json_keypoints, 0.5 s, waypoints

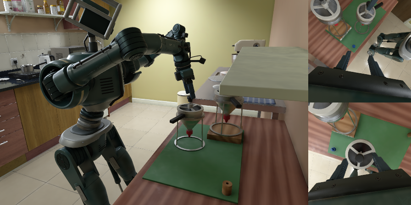R 430 148 266, 22 13 -97, 51 -86 0, 74. L 304 415 363, 21 -43 -88, -90 -44 0, 52. Base. Camera 669 -773 533, -40 86 -31, 91 41 -3
{"right": {"points": [403.9, 132.4, 382.2, 406.4, 188.2, 266.1, 453.8, 107.6, 266.1]}, "left": {"points": [278.5, 466.4, 468.5, 271.4, 399.1, 362.9, 336.2, 431.3, 362.8]}, "base": [0.0, 0.0, 0.000]}

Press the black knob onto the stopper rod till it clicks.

{"right": {"points": [343.7, 71.9, 427.5, 344.3, 130.4, 311.4, 395.2, 44.2, 311.3]}, "left": {"points": [278.0, 466.1, 468.5, 270.9, 398.9, 362.9, 335.7, 431.1, 362.9]}, "base": [-0.1, 0.0, 0.000]}
